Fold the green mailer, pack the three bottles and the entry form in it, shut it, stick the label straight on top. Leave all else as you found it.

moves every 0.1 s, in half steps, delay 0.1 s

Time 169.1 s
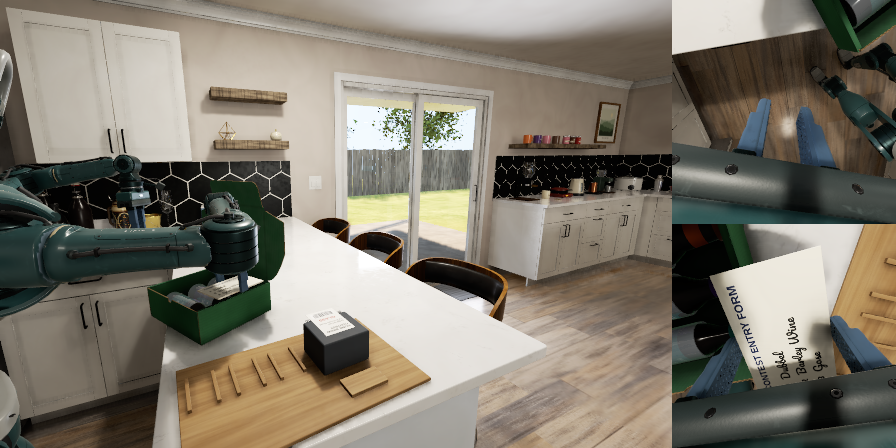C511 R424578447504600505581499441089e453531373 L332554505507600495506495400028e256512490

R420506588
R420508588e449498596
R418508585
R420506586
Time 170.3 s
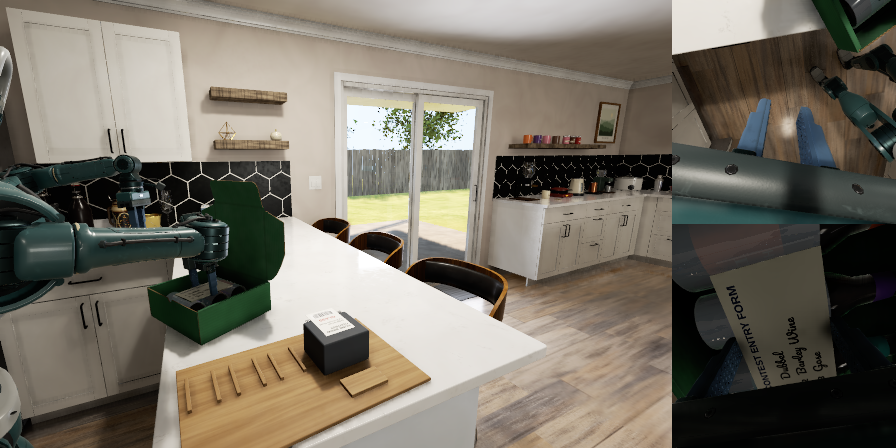C511 R391597480504600506581500441089e427539412 L332554505507600495506495400028e256512490

hold
hold
R502500501500500500512 L533484538501526502500
L564466576505550504522
L584458594507562506500
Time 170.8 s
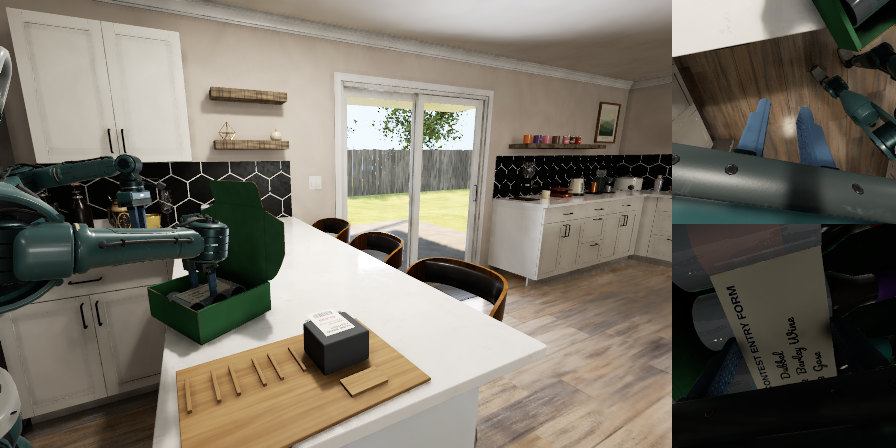C511 R391597480504600506581500442090e427540411 L333552507506600495500495400028e259511491

R502494501 L582460593507562504500e623472513
R501456498 L575462587507560504500e620470500
R502412499500498500500 L571464582507556504500
R519394484498482499500 L552472560506540502500
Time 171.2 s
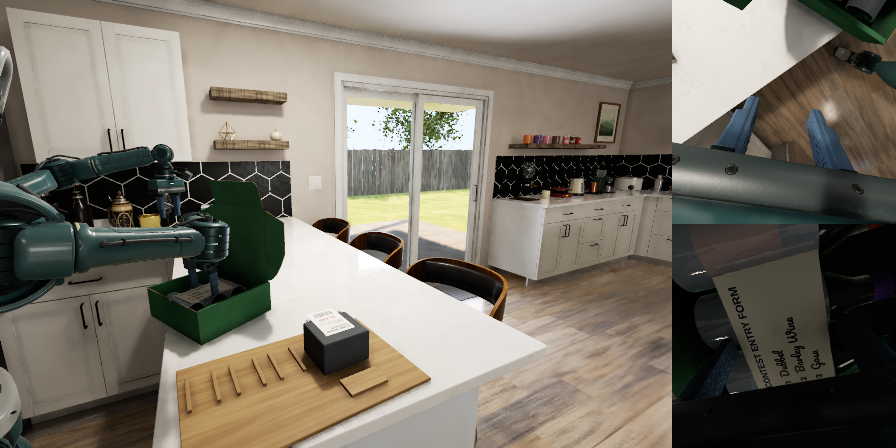C511 R391594480504600506581500442101e427538411 L350544527501600497458498409050e284505494

R541400464498460499500 L526488528504520501500
R558414448496442499500
R567428440496432501500e554464438
R571440437494428500500e551468435
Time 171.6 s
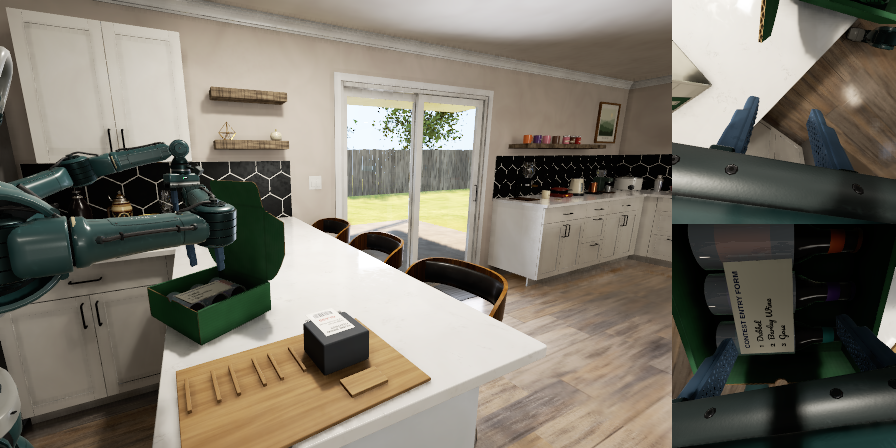C511 R399573474503600506593499464101e435528405 L356540534499600499441499419050e297504493

R574444435494428500494e548476430
R572446435494428500500e542480431
R569446436496428501494e535474433
R569446436496428501500e529462431
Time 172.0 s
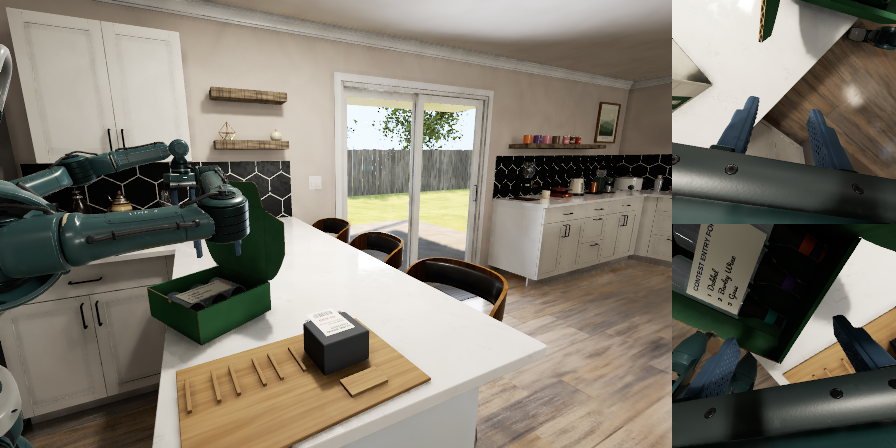C511 R414561461501600504599498515095e445523391 L356540534500600500442500419050e297503493

R571442437494428500494e524450430
R580444443494430500500e516452434
R591446455496434501494e509456444
R604456483496448501500e501468475
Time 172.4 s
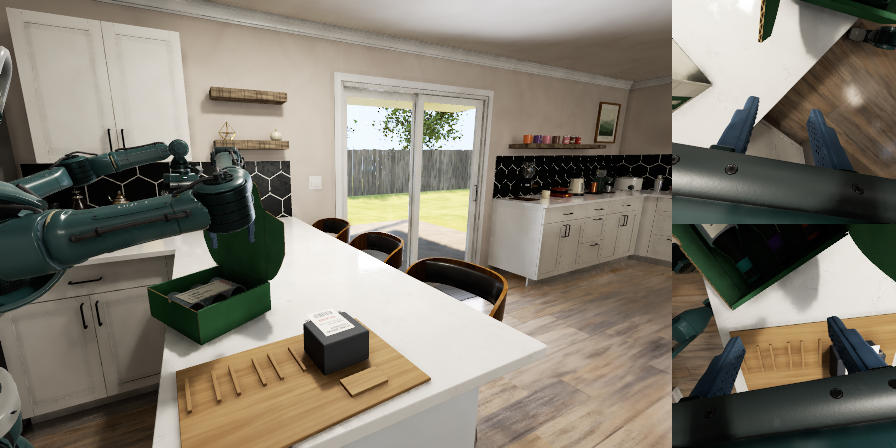C511 R430549448500600502578499562085e451514377 L356540534500600500442500419050e297504493

R615468519498468501494e491480516
R612482544498484499500e482488549
R605490554498494499494e473490569
R588492551
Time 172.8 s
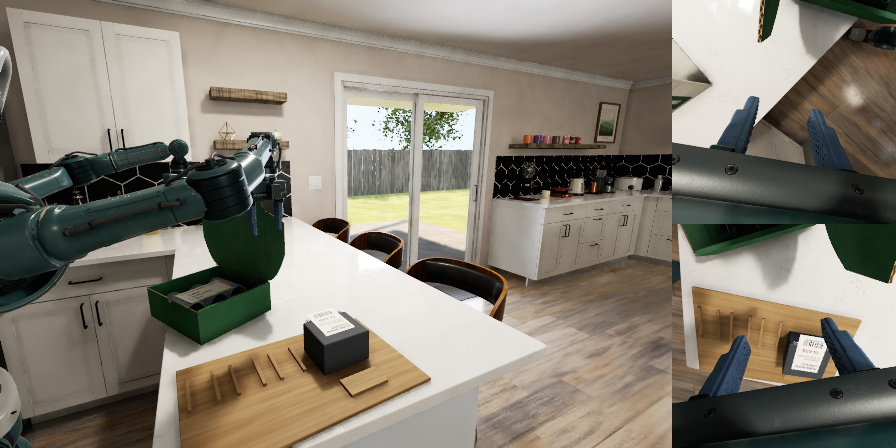C511 R453542450499600500559501581073e449509377 L356540534500600500442500419050e297504493

R550498530501500498494
hold
R501502502501502496494
hold
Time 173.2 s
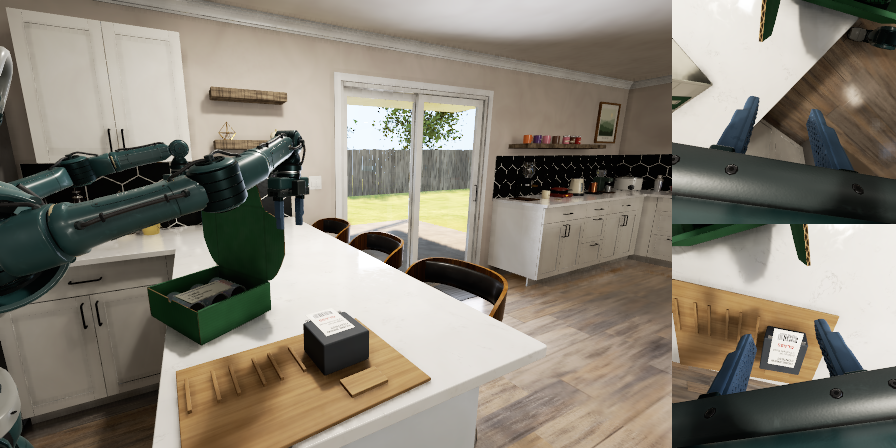C511 R464540457499600500558501581061e445508387 L356540535500600500442500419050e297504493

R499500502500500500495
hold
R499502502500500500500
hold
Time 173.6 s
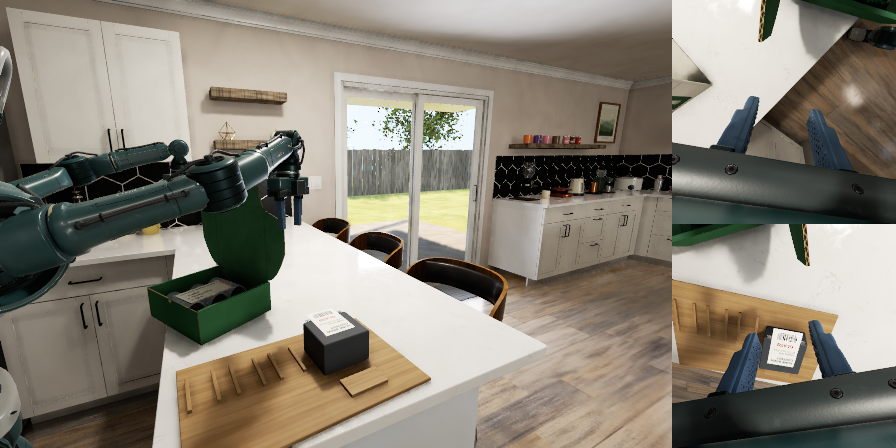C511 R464540457499600500559500581050e445508387 L356540534500600500442500419050e297504493

hold
hold
L499498502
hold
hold
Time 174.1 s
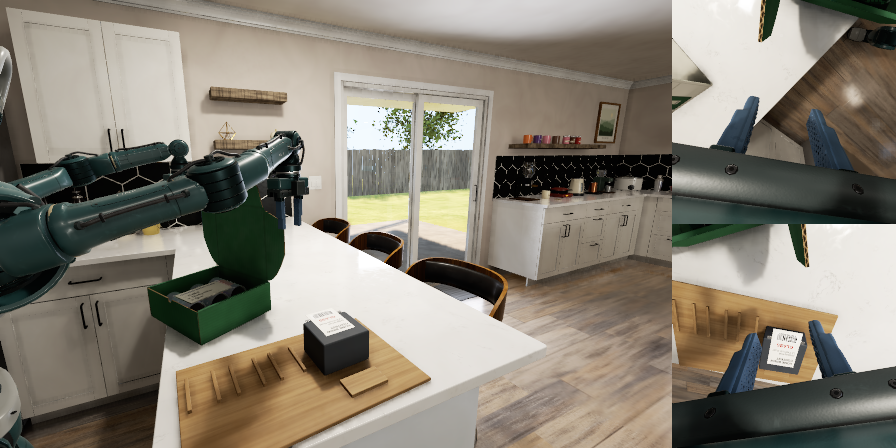C511 R464541457500600500559500581050e445508387 L356540535500600500442500419050e297504493

hold
R497500526 L522500504
R494500550 L543502510
R487506561500498500500 L556508507500500500500
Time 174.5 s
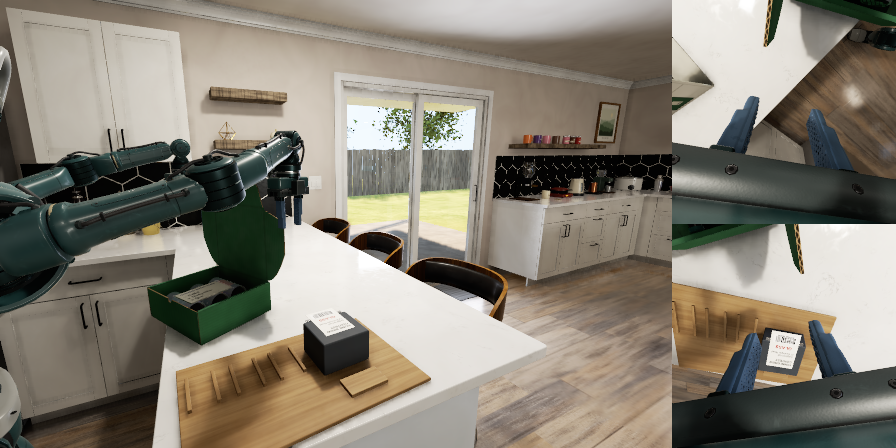C511 R464540460499600500559500581050e444508389 L359540535500600500442500419050e299504492

R483512555 L556512501
R471516546 L554516486
R462522539 L549522474
R459528534 L543526470
